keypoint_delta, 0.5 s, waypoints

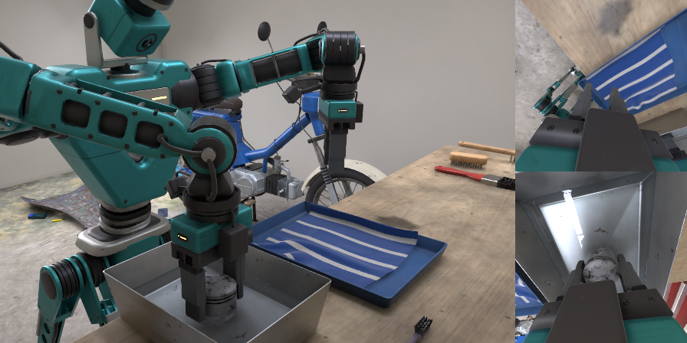R -56 347 523, 0 100 0, -66 0 -75, 57. L 144 258 845, 0 100 0, 6 0 -100, 34. Camera 386, 0 31 95, 100 0 0

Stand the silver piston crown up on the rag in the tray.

R500500500492499489510500510 L573478564500501502500500502
